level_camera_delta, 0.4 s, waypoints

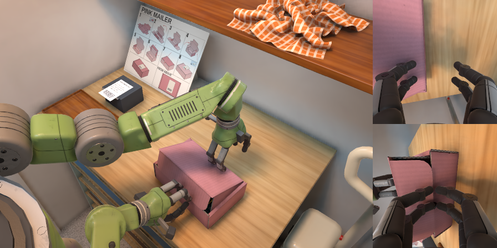R -13 702 406, 63 53 57, -39 85 -36, 3, tips 18 -10 141, 18 9 140, -18 10 141, -18 -8 140. L 126 671 532, 13 99 5, 73 -13 67, 75, tips 18 45 147, 18 -46 146, -18 -46 146, -18 45 147. Base. Camera 1580, 0 71 70, 100 0 0

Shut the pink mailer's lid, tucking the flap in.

R500502500500500500539t500477507i500517506m500515506r500482506 L497507499500500500512t500500500i500488500r500501500 B500500500
